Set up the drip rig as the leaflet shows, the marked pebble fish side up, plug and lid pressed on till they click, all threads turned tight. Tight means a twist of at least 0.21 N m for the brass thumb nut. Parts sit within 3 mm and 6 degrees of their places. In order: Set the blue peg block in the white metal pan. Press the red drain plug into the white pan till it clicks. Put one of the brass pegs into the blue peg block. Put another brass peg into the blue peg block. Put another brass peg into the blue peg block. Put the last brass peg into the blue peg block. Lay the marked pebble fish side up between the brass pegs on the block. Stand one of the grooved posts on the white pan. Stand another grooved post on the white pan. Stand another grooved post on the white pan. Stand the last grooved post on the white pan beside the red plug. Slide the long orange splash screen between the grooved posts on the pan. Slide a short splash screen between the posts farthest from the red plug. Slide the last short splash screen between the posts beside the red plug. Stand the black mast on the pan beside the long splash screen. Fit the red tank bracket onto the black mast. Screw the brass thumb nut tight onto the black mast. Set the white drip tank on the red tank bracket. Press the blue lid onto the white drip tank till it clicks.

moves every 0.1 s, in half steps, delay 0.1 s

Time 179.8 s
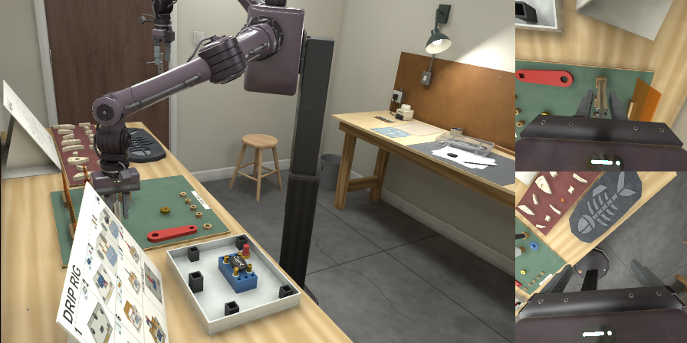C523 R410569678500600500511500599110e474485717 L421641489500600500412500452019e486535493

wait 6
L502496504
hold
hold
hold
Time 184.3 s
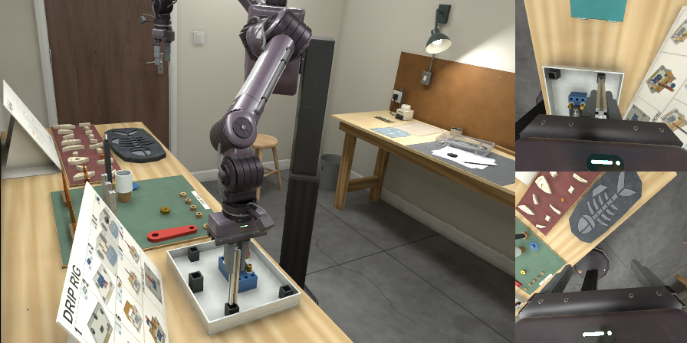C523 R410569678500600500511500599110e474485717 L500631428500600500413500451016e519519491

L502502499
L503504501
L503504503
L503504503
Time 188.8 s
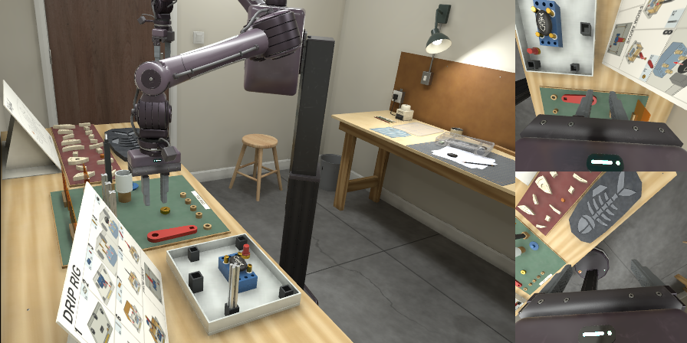C523 R410569678500600500511500599110e474485717 L445618475500600500412500452030e511521490

L418494574
L420496573
L420502573
L425508570
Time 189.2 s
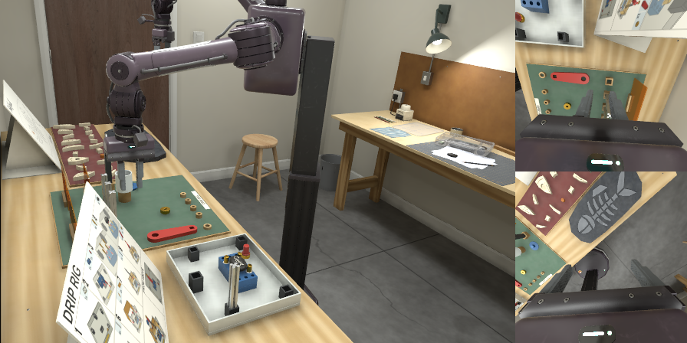C523 R410569678500600500511500599110e474485717 L426617491500600500412500452030e495529490

L440520558
L457530542
L480530524
L495522509
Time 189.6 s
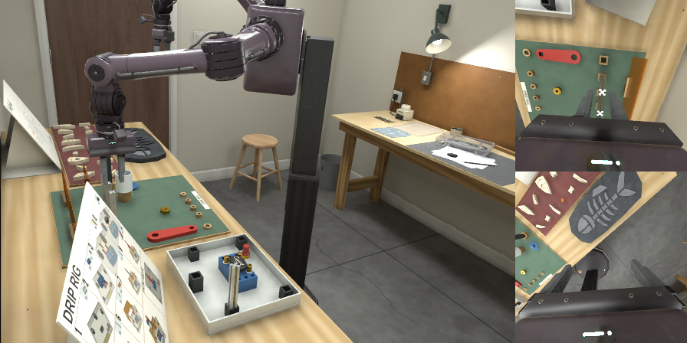C523 R410569679500600500511500599110e474485717 L414623502500600500412500452030e484535493

L501510502
L503502501
hold
hold
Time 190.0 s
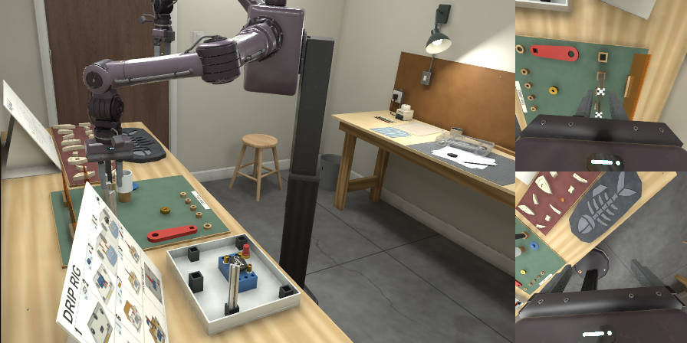C523 R410569678500600500511500599110e474485717 L413625502500600500412500452030e484535493

L501518502
L503540501
L503556503
L503560501
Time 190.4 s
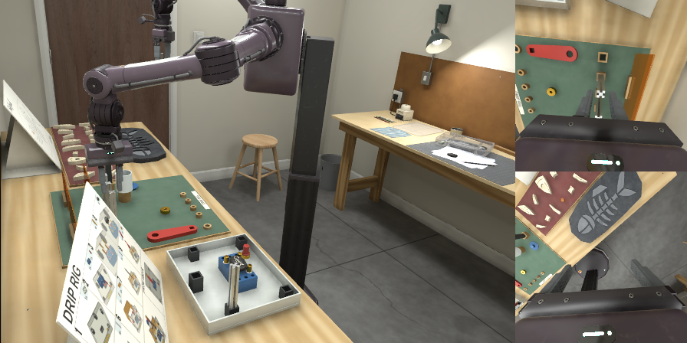C523 R410569679500600500511500599110e474485717 L413631502500600500412500452030e482538494

L503548501e480508509
L503528503e485506506
L502510504
L505502502
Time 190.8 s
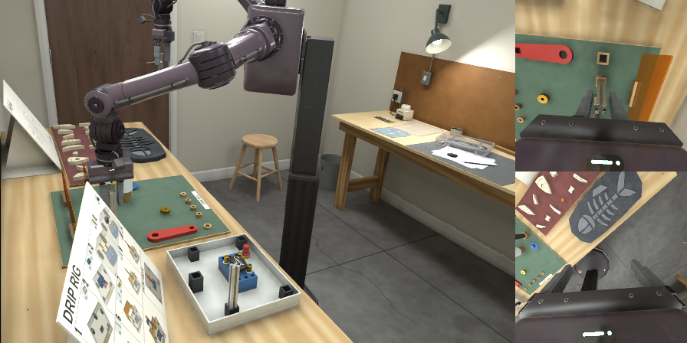C523 R410569678500600500511500599110e474485717 L413641502500600500412500452030e480539495

hold
L503498501498500501470
L503498501
L503498501500500500500
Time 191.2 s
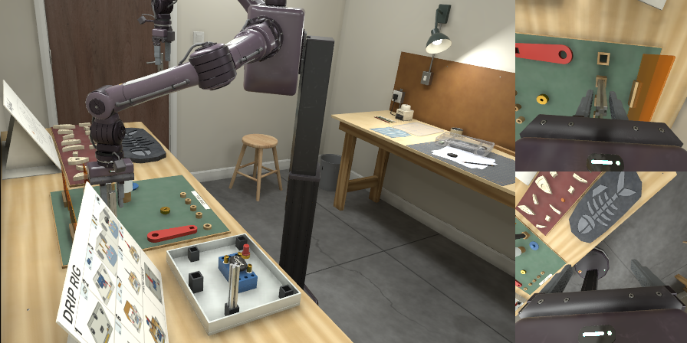C523 R410569678500600500511500599110e474485717 L413641502500600499412499452030e480539495

hold
hold
hold
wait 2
L503480503
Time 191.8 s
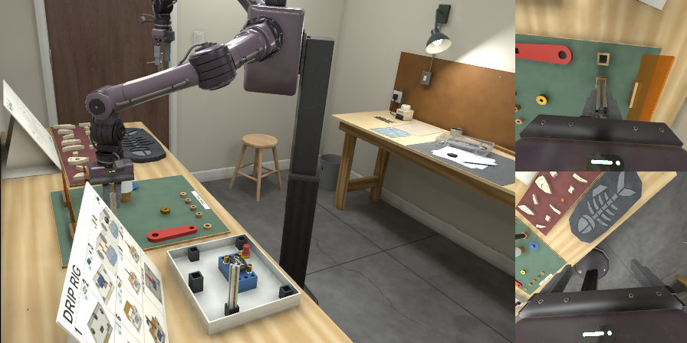C523 R410569678500600500511500599110e474485717 L413641502500600500412500452016e480539495

L503462501
L508450499
L519444494
L542448482
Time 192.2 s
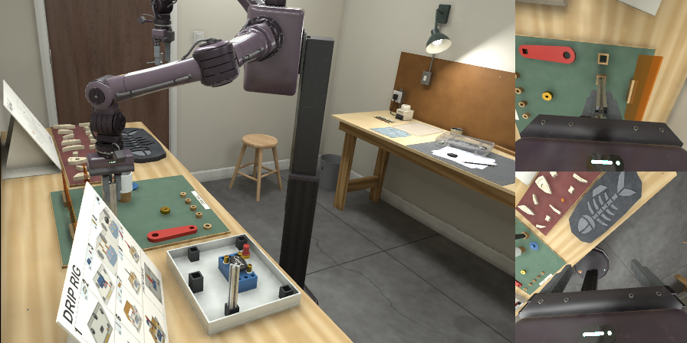C523 R410569678500600500511500599110e474485717 L415631501500600499412499452016e484536493

L567456469
L586470462
L593480459
L594488456
